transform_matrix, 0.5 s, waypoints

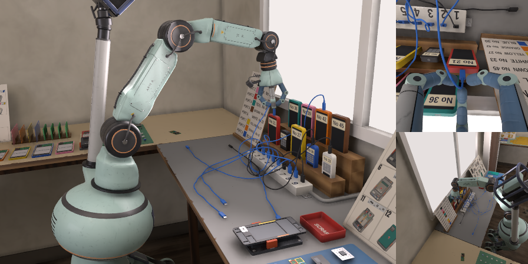R 560 9 196, 15 -1 -99, 52 85 7, 17, tips 0 -17 133, 15 8 133, -14 8 133. Base. Camera -208 -1157 515, 34 89 -29, 93 -37 -4
matrix: -0.843 0.517 0.152 0.560 0.521 0.853 -0.012 0.009 -0.136 0.070 -0.988 0.196; gripper: 0.017; thumb: 0.000 -0.017 0.133; index: 0.015 0.008 0.133; middle: -0.014 0.008 0.133
base: 0.000 0.000 0.000

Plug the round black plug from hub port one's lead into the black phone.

matrix: -0.909 0.385 0.156 0.505 0.392 0.920 0.011 0.014 -0.139 0.071 -0.988 0.248; gripper: 0.018; thumb: 0.000 -0.017 0.132
